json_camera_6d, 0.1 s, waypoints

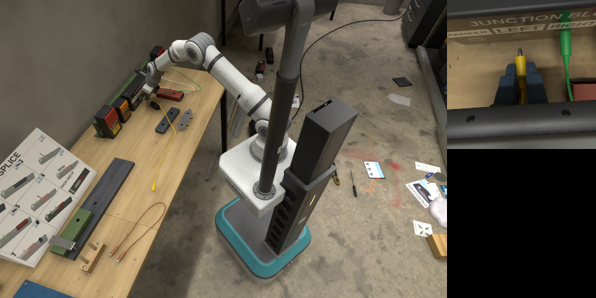R -425 -287 1458, -42 47 78, 28 -75 60, 11. Base. Camera 985, -2 -63 -77
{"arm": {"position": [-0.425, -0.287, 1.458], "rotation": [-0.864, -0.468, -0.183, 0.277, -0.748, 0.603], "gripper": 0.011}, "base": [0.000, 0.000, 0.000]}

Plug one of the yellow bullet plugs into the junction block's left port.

{"arm": {"position": [-0.427, -0.286, 1.461], "rotation": [-0.864, -0.468, -0.184, 0.277, -0.748, 0.603], "gripper": 0.000}, "base": [0.000, 0.000, 0.000]}
